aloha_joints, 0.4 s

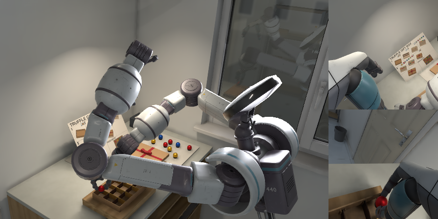R joints 126 7 -117 97 -117 35 -120, 667 268 963, 2 4 -100, 64 77 5, 13, tips 21 35 153, 23 81 155, 9 55 83. L joints 122 45 -49 111 78 -115 56, 620 192 1435, 0 0 -100, -100 0 0, 119, tips 21 14 152, 30 -130 154, 6 -130 154. Torso joints 477. Base. Camera -295 1077 1971, 55 -72 -42, -77 -63 7
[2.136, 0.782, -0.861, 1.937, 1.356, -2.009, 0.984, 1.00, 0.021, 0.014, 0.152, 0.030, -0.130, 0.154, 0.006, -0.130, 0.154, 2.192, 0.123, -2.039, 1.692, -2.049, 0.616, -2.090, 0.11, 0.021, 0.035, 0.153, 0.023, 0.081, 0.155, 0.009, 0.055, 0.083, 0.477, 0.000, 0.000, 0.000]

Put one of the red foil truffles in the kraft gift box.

[2.137, 0.782, -0.861, 1.938, 1.357, -2.009, 0.984, 1.00, 0.021, 0.014, 0.152, 0.030, -0.130, 0.154, 0.006, -0.130, 0.154, 2.152, 0.120, -2.049, 1.679, -2.110, 0.609, -2.072, 0.00, 0.022, 0.041, 0.152, 0.024, 0.075, 0.154, 0.008, 0.055, 0.084, 0.477, 0.000, 0.000, 0.000]
